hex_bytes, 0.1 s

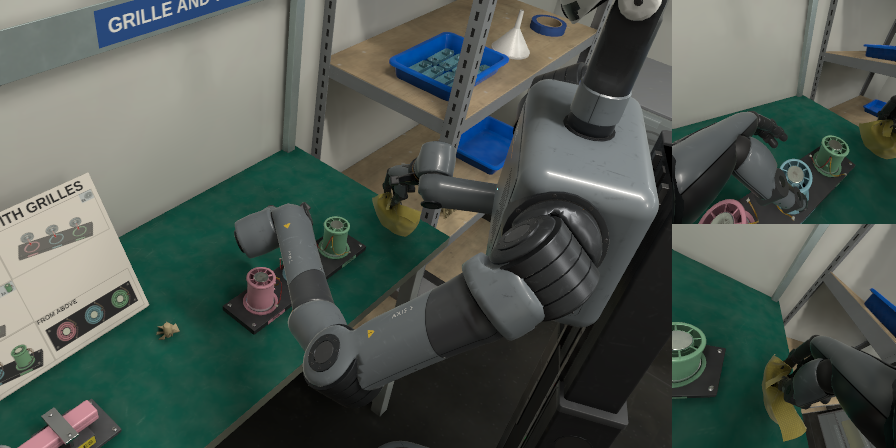R 233 932 1172, 0 100 -1, -31 1 95, 0, tips 21 54 117, 25 66 125, 6 48 122, -14 43 56. L 0 905 1001, 54 78 32, 52 -2 -85, 79, tips 17 1 124, 28 -94 125, 6 -95 125, -13 -40 67. Camera 1042, 7 65 76, 99 -10 0

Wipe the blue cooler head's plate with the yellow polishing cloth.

8AF86072F825837813FFF8008008008008008008008008008008008007D87E780E77D84A8A62AE800800800800800800800800800800800800
